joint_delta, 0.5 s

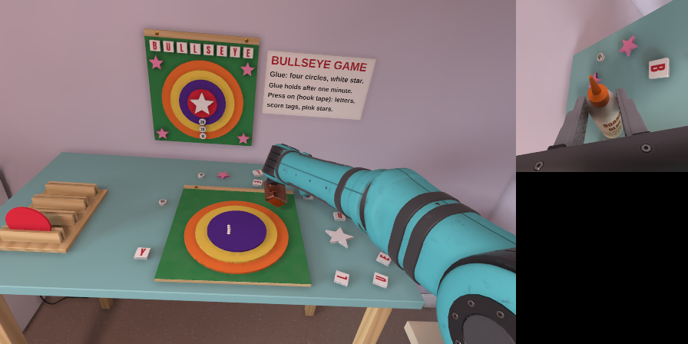R joints -31 -6 117 -64 56 -42, 664 170 114, 72 -43 -54, -69 -44 -57, 36. Camera -145 188 600, 84 18 -52, 25 -96 8

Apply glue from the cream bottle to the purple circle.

R589496528426331053465
